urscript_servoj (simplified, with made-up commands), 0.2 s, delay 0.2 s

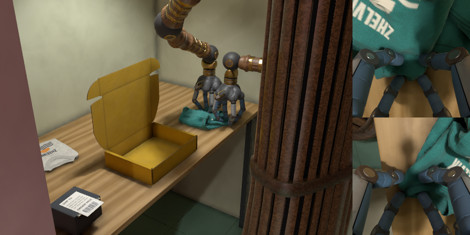R joints 77 18 -114 99 16 -90 55, 482 -105 25, 0 1 -100, 95 -30 0, 42, tips 0 -31 179, 31 0 179, 0 31 179, -31 0 179. L joints 2 55 -101 56 64 -63 -43, 639 -92 21, 0 0 -100, 30 96 0, 44, tips 0 32 178, 31 0 178, 0 -32 178, -31 0 179. Torso joints 594. Base. Camera -875 864 829, 80 -41 -43, -46 -89 -1
right: servoj([1.3471, 0.3135, -1.9862, 1.7203, 0.2870, -1.5785, 0.9647])
right: rq_move(200)
right: set_thumb([0.000, -0.031, 0.179])
right: set_index([0.031, 0.000, 0.179])
right: set_middle([0.000, 0.031, 0.179])
right: set_ring([-0.031, 0.000, 0.179])
left: servoj([0.0421, 0.9594, -1.7702, 0.9831, 1.1167, -1.0981, -0.7554])
left: rq_move(197)
left: set_thumb([0.000, 0.032, 0.178])
left: set_index([0.031, 0.000, 0.178])
left: set_middle([0.000, -0.032, 0.178])
left: set_ring([-0.031, 0.000, 0.179])
set_torso([0.594])
set_base([0.000, 0.000, 0.0000])

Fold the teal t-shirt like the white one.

right: servoj([1.3431, 0.3111, -1.9829, 1.7144, 0.2833, -1.5778, 0.9639])
right: rq_move(201)
right: set_middle([0.000, 0.030, 0.179])
right: set_ring([-0.030, 0.000, 0.179])
left: servoj([0.0428, 0.9558, -1.7723, 0.9822, 1.1111, -1.0897, -0.7534])
left: rq_move(255)
left: set_thumb([0.000, 0.013, 0.170])
left: set_index([0.004, 0.000, 0.165])
left: set_middle([0.000, -0.006, 0.166])
left: set_ring([-0.005, 0.000, 0.165])
set_base([0.000, 0.000, -0.0001])
